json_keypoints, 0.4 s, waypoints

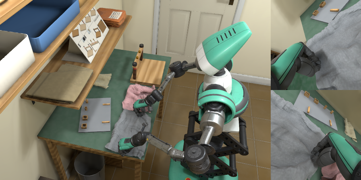R 489 45 15, 3 1 -100, 100 0 3, 0, tips 15 31 124, 20 44 123, 4 44 124, -13 47 121, -27 49 109. L 496 332 14, 3 0 -100, -100 2 -3, 0, tips 15 -34 123, 21 -44 123, 4 -44 124, -13 -47 121, -28 -49 109. Base. Camera 238 1164 1286, 17 -72 -67, -97 -24 0
{"right": {"points": [485.6, 44.3, 135.1, 479.4, 45.4, 14.8, 499.4, 45.3, 15.4], "thumb": [15.0, 31.1, 123.8], "index": [20.1, 44.1, 123.4], "middle": [4.1, 43.9, 124.3], "ring": [-12.5, 46.7, 121.5], "little": [-27.2, 49.0, 109.3]}, "left": {"points": [492.6, 332.9, 134.3, 486.4, 332.6, 14.1, 506.4, 332.2, 14.7], "thumb": [15.0, -34.0, 123.1], "index": [20.9, -44.2, 123.5], "middle": [4.3, -44.1, 124.0], "ring": [-12.7, -46.7, 121.5], "little": [-27.7, -48.8, 109.3]}, "base": [0.0, 0.0, 0.000]}

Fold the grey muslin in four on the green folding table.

{"right": {"points": [485.4, 44.2, 134.7, 479.3, 45.4, 14.4, 499.3, 45.3, 15.0], "thumb": [16.2, 40.5, 121.2], "index": [19.9, 41.3, 122.5], "middle": [4.1, 43.4, 124.1], "ring": [-12.5, 46.8, 121.1], "little": [-27.1, 49.0, 109.3]}, "left": {"points": [494.8, 333.5, 145.7, 488.6, 333.3, 25.4, 508.6, 332.9, 26.1], "thumb": [15.9, -39.0, 121.7], "index": [20.1, -42.3, 123.3], "middle": [4.3, -44.2, 123.8], "little": [-27.5, -48.7, 109.3]}, "base": [-0.2, 0.1, 0.000]}
